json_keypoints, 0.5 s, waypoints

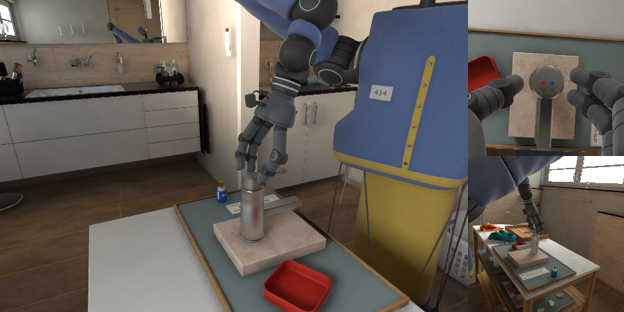R 600 -149 963, 34 -14 -93, -36 -93 1, 55, tips 0 -39 177, 15 38 178, -15 38 178. Camera 1077 259 1231, -66 -66 -35, -70 71 -1
{"arm": {"points": [559.8, -132.6, 1074.6, 614.0, -114.2, 962.7, 586.9, -184.4, 963.3], "thumb": [0.0, -39.3, 176.6], "index": [15.2, 38.4, 178.1], "middle": [-15.2, 38.4, 178.1]}}

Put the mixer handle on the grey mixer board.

{"arm": {"points": [559.4, -133.5, 1063.1, 610.9, -122.2, 951.6, 590.8, -176.1, 951.6], "thumb": [0.0, -29.8, 176.6], "index": [15.2, 29.0, 178.1], "middle": [-15.2, 29.0, 178.1]}}
